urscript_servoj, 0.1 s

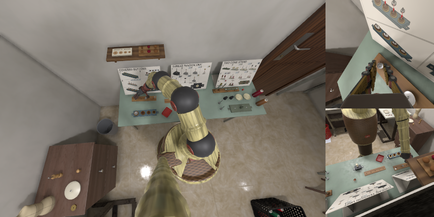R joints -19 54 54 43 74 36 -78, 627 377 48, 4 61 -79, 55 -67 -49, 22. Torso joints 413. Base. Camera 35 186 1128, 35 -6 -93, -17 -99 0
servoj([-0.3391, 0.9480, 0.9479, 0.7429, 1.2857, 0.6269, -1.3647])
rq_move(213)
set_torso([0.413])
set_base([0.000, 0.000, 0.0000])

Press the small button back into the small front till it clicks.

servoj([-0.3408, 0.9577, 0.9403, 0.7395, 1.2838, 0.6283, -1.3520])
rq_move(228)
set_base([0.000, 0.000, -0.0001])
